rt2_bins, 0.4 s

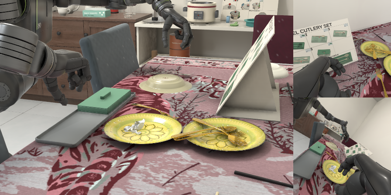R 288 -513 942, 10 43 -90, 38 82 43, 30, tips 15 24 124, 24 69 125, 6 69 125, -10 40 66, -22 39 60. L 534 47 937, -15 -45 -88, -95 31 0, 45, tips 15 -17 124, 24 -77 125, 6 -77 125, -10 -40 66, -22 -39 59. Base. Camera 479 -1302 1197, -3 95 -32, 100 3 -1

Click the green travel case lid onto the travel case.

0 128 128 128 128 128 128 175 128 128 128 128 128 128 128 128 128 128 128 128 128 128 128 139 172 133 128 128 139 135 128 128 128 128 128 128 128 128 128 128 128 128 128 128 128 128 128 128
